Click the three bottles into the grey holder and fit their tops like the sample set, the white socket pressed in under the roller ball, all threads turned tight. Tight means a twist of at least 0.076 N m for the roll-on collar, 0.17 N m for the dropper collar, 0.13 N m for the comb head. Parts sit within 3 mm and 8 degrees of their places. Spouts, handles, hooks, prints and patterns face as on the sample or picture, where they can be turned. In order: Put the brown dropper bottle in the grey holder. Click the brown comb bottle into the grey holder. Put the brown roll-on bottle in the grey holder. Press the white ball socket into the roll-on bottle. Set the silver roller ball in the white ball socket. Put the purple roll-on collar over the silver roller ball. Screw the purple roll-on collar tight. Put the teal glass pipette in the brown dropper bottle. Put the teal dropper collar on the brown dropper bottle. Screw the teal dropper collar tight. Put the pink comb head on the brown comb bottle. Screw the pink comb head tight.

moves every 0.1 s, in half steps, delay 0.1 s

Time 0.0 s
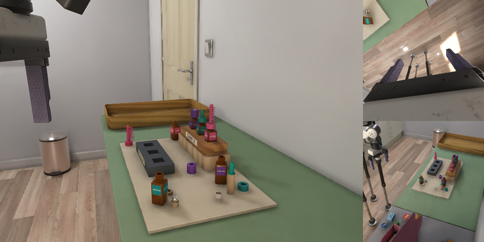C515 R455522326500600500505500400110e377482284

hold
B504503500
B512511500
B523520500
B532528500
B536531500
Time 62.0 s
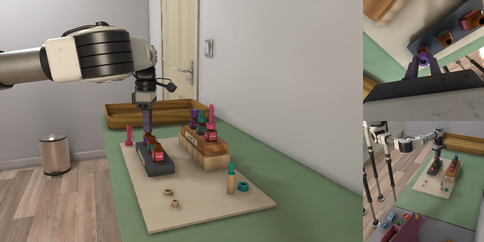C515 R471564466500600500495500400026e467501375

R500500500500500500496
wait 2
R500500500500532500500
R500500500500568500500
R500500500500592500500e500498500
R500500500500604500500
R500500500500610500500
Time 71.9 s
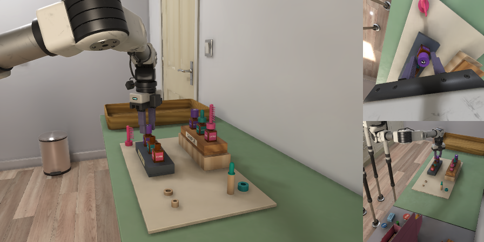C515 R471565466499600500540500592037e464487377

R500500500499390498500
R500500500500390500500
R500500500500388500500
R500500500500388500500
R498500501500388500500
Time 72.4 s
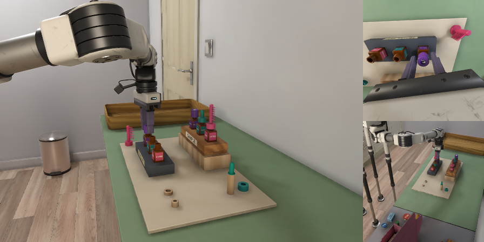C515 R471565466499600500441500581037e466492376

R500500500500388500500
R500502500500388500500
R500500500500388500500
R500500500500390500500
R500500500500390500500
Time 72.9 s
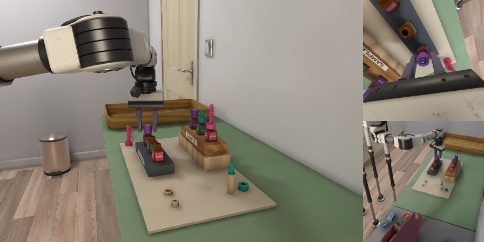C515 R471565466500600500401500489037e467497375

R500500500500390500500
R500500500500400500500
R500500500500418500500
R500500500500452500500
hold
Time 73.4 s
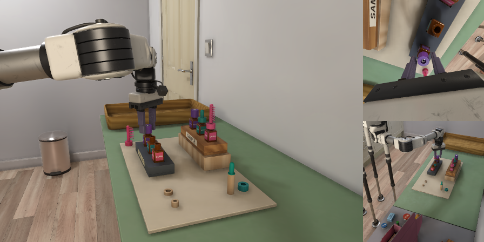C515 R471565466500600500450500413037e467500375

hold
R500500500500500500486
hold
hold
hold
hold
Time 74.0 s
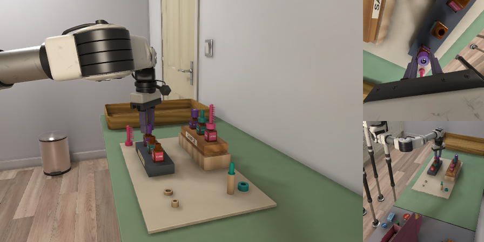C515 R471565466500600500457500410026e467500375

hold
hold
R500500500500500500496
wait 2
R501500502500544500500e501506502
R501500502500588500500
R500502500500606500500
R500502500500610500500
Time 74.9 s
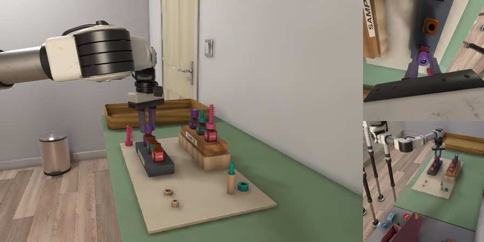C515 R471565466500600500424500435026e467501375

R500502500500612500500
R498502501501612502500
R498502501501610502500
R498504501500610500500
R498504501501612502500
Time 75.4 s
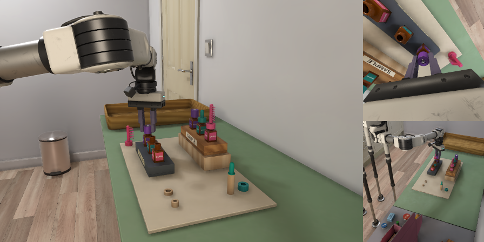C515 R471565466500600500406500533026e467497375

R498504501501612502500
R498504501501612502500
R498506501501610502500
R497506502501608502500
R497506502502598499500
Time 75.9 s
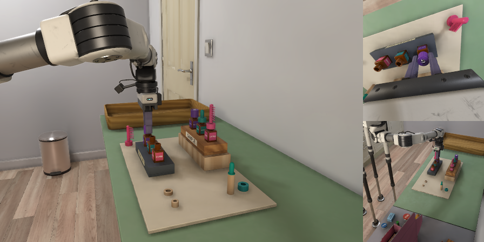C515 R472565466500600500481500598026e466492376

R497506502502560499500
R497506502501522502500
hold
hold
R497506502503522501500
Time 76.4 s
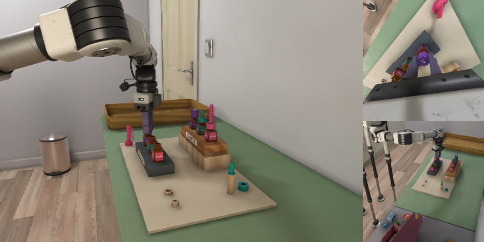C515 R472565465500600500519500598026e465489377

R497506502503540501500
R497506502501530502500
hold
hold
R497506502502522499500
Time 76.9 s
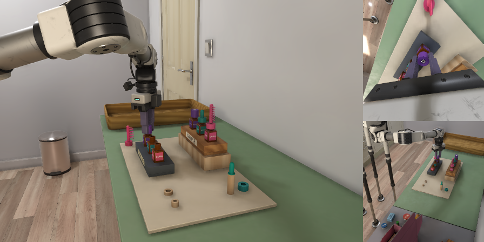C515 R471565465500600500539500592026e465488377

R497506502502542499500
R498506504501532502500
hold
hold
R498506504502522499500
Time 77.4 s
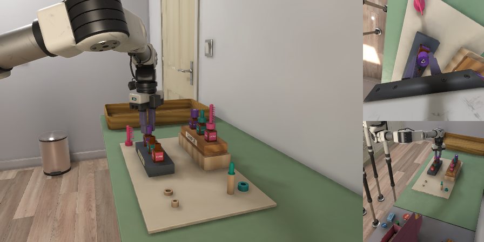C515 R471565465500600500557500582026e464487377

R498506504502542499500
R498506504503530501500
R498506504501512502500
hold
hold
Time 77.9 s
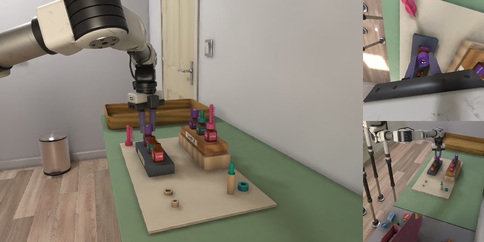C515 R471565466500600500572500569026e464485378

R498504501500502500511
hold
hold
R499504503501500502500
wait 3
R500504500
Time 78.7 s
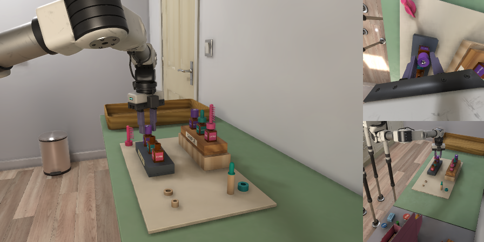C515 R471566466500600500572500569037e464485378

R500486500
R500460500
R505446494500496500490e494488485
R516452481500490500500e500508471
R534464462500478500500e500518458
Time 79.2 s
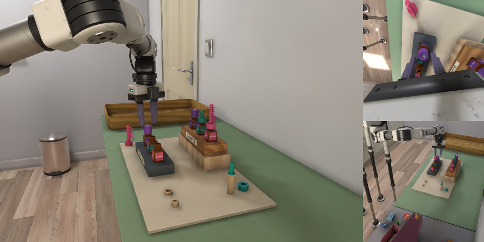C515 R472558465500600501571500570037e463483376

R554470441500466500500e495514443
R564478427500458500500
R568484422500456500500
R570492422500456500500
R570496422499456498500
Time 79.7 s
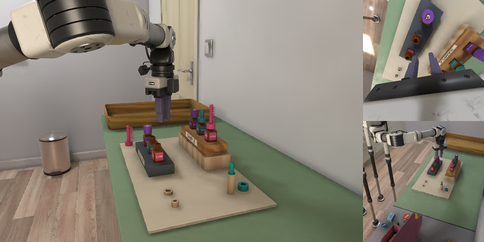C515 R488551447500600501543499590027e462487362

R569498423499454498500
R570500422497454499500
R570504422500454500500
R570508422500454500500
R570510422500454500500
